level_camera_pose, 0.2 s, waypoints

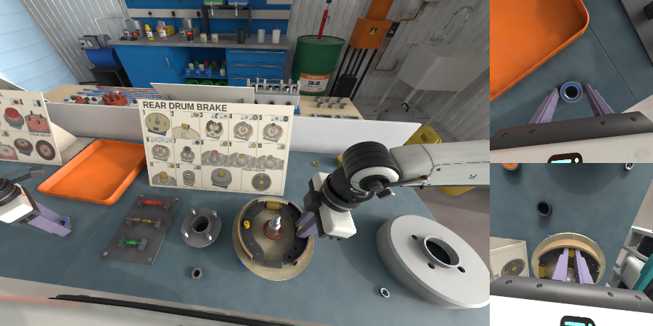R 153 443 170, -14 99 1, -10 0 -99, 15. L -598 521 214, 0 100 0, 81 0 -58, 66. Base. Head 6 47. Camera 537, 0 73 68, 100 0 0
R538611293486599501490500401015 L350630303500600500581500442066 B500500500 E500500

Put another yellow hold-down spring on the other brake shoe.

R538611293486599502489500401022 L350630303500600500581500441043 B499500500 E503498
